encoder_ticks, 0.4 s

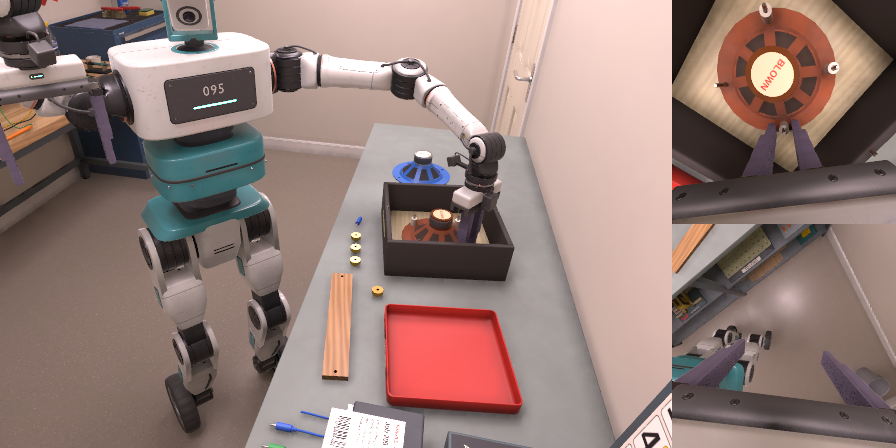R joints -1 120 35 116 -47 103 -139, 297 -325 360, 0 0 -100, 0 -100 0, 128. L joints 90 51 -106 62 -82 76 17, 552 438 41, 0 0 -100, -12 99 0, 26. Torso joints 401. Base. Camera 1123 -366 717, -68 49 -55, 57 82 2
2040,3413,2448,3368,1512,3216,467,128,3071,2626,844,2749,1113,2913,2239,26,401,0,0,2048

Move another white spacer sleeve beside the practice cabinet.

2039,3414,2448,3368,1512,3216,467,128,3069,2625,844,2747,1113,2911,2238,12,401,0,0,2048
